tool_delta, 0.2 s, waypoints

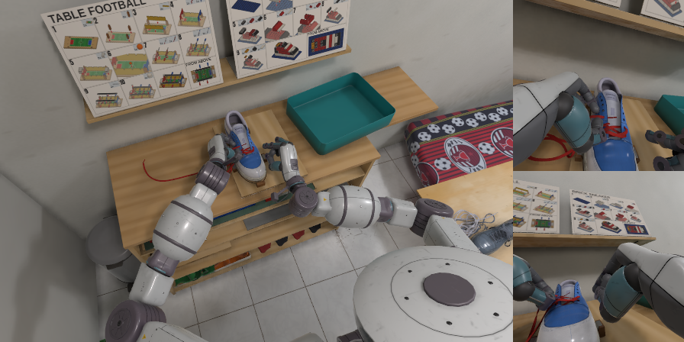R 39 941 713, -59 40 70, 28 -71 65, 0, tips 30 55 100, 26 59 153, 8 55 93. L -74 956 721, 52 70 49, 59 12 -80, 3, tips 24 -41 133, 27 -75 135, 9 -54 93. Base. Camera 1826, 0 84 54, 100 0 0

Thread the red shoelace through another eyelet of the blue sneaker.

R500500500t500500500i500500501m500500500 L504501487500496502499t500499500i500502500m500500500 B500500500
